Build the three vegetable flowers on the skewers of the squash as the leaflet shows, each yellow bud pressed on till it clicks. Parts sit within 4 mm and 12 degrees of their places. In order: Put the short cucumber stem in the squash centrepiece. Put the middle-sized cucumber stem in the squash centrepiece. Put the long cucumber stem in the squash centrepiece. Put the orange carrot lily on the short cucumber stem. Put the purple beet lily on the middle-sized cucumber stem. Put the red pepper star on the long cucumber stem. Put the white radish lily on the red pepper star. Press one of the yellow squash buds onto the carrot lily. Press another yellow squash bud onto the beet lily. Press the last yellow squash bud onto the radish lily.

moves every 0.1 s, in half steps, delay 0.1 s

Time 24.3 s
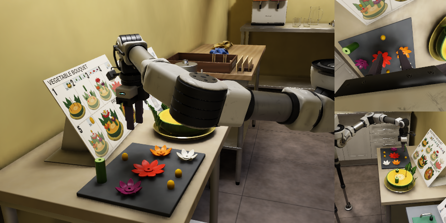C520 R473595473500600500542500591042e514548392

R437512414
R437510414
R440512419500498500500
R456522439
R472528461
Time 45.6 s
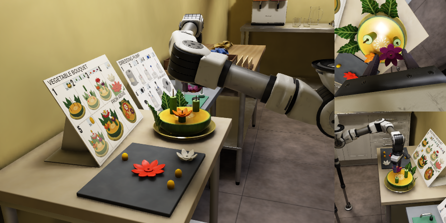C520 R523587541499600500581501559062e514541452

R505508513500502500500
hold
hold
hold
hold
R502512498
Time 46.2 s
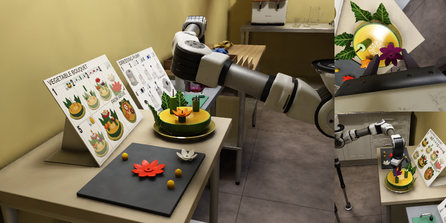C520 R525589546498600500581502558062e515542456

R504524499
R502530500502500498500
R500530500
R498528500500500500500
R500522500
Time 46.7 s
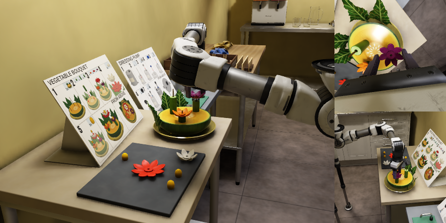C520 R526595546499600501582501558062e514545455

R500514500
hold
hold
R500502500500500500517
hold
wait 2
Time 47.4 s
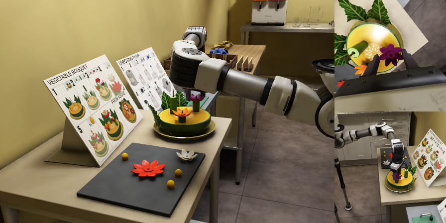C520 R526598546499600501582501558062e513547455

hold
hold
R500498500
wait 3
R498466498500500500524
R496438491
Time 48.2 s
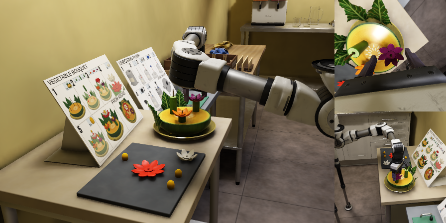C520 R526597545499600500582501558079e514546455

R485446466500492500500
R473472438500482500500
R459498417498474500500
R456514406498472498500
R457522400500472498500
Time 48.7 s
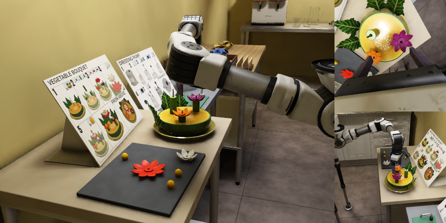C520 R520588534498600500574501567103e511542444

R455522400500472500500
R455522402498472500500
R457522402498472498500
R457522402498472498500
R455520402498474500500e515504405
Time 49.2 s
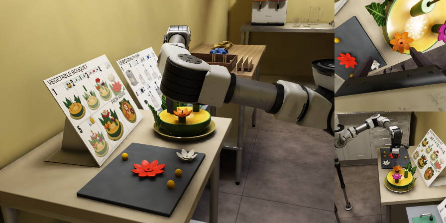C520 R508594507499600501554500584103e509544416

R455520402498474500500e521504408
R455520400498472500500
R455522402500472500500
R455522402500472500500
R456522404498472500500
